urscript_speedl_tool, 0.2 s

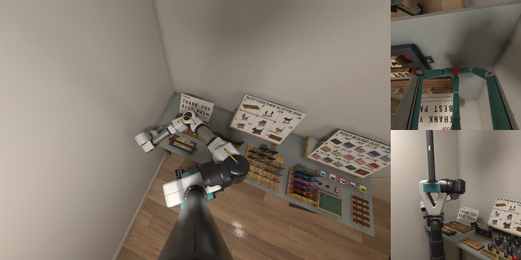R -283 1107 404, 26 84 47, -55 -27 79, 18, tips 0 -17 199, 14 9 199, -10 7 199. Base. Camera 1144, 0 93 36, 100 0 0

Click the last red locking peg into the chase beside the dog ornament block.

speedl(in_tool([0.039, -0.012, -0.027, 0.73, 1.27, 0.00]), a=5)
rq_move(250)
set_thumb([0.000, 0.000, 0.000])
set_index([0.005, 0.005, 0.000])
set_middle([0.016, -0.015, -0.008])
set_base([0.000, 0.000, 0.00])
